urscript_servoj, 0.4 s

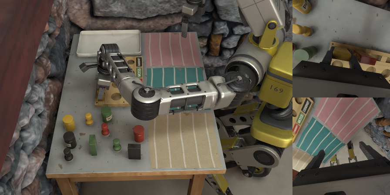R joints 147 20 -122 108 -40 73 -115, 345 -61 197, 0 0 -100, 0 -100 0, 110. L joints 102 54 -104 90 83 -80 71, 530 335 52, 22 14 -97, 56 -83 0, 43. Torso joints 234. Base. Camera -120 994 1004, 37 -57 -74, -84 -54 0
servoj([2.5705, 0.3523, -2.1241, 1.8902, -0.6915, 1.2822, -2.0117]) # right
rq_move(0) # right
servoj([1.7836, 0.9442, -1.8217, 1.5668, 1.4502, -1.3984, 1.2318]) # left
rq_move(155) # left
set_torso([0.234])
set_base([0.000, 0.000, 0.0000])

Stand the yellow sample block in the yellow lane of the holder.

servoj([2.5689, 0.3505, -2.1243, 1.8877, -0.6914, 1.2828, -2.0125]) # right
servoj([1.7662, 0.9436, -1.8248, 1.5647, 1.4409, -1.3818, 1.2345]) # left
rq_move(185) # left
set_base([0.000, 0.000, 0.0001])
